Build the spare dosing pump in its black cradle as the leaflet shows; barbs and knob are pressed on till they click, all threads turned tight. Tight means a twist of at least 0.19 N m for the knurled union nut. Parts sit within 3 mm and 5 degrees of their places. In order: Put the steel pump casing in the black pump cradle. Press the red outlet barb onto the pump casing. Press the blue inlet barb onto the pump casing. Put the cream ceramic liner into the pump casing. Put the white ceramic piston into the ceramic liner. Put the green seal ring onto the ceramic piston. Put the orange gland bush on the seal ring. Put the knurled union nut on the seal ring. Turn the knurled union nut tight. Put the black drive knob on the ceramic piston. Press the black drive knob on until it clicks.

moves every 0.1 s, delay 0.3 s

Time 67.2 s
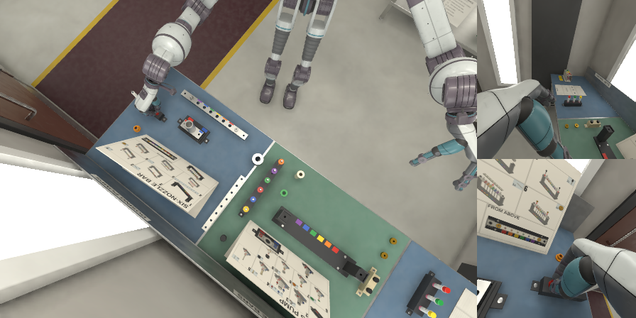C579 R400775359500600500419500441000t521547654i525570655m509554592e449759479 L650695274468577444413500550119t521514652i530370654m506370654e701727386

Rm500500496
Rm500500496
hold
Rm500500496
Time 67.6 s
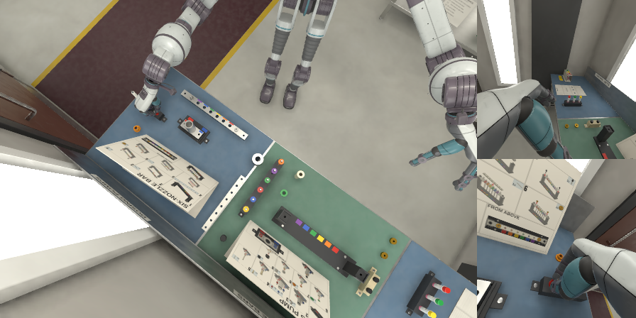C579 R400775359500600500419500441000t521548653i524570655m509554587e449759479 L650695274468577444413500550119t521514652i530370654m506370654e701727386

hold
Rm500501497
hold
hold
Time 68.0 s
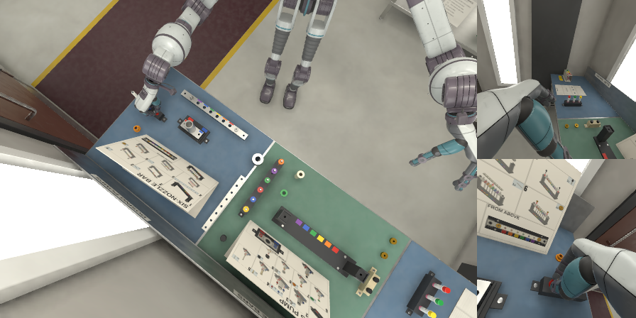C579 R400775359500600500419500441000t521548653i524570655m509554582e449759479 L650695274468577444413500550119t521514652i530370654m506370654e701727386

R500490500m500501499
R501480500
R508475498500499500500
R518479496500497500500
